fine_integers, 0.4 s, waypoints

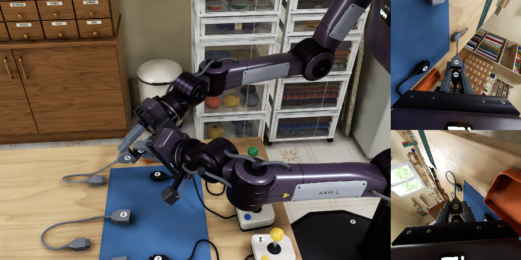R 679 30 61, 71 57 -41, -49 -1 -87, 29. L 644 48 83, 67 -63 -39, 50 0 86, 21. Camera 582 693 648, -6 -78 -62, -100 8 0
67935,3005,6128,-16567,11382,-3749,2929,64370,4792,8265,16553,10922,3013,2089

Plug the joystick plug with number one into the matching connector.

67937,3003,6130,-16563,11378,-3749,0,64894,4886,7884,16411,10871,3059,0
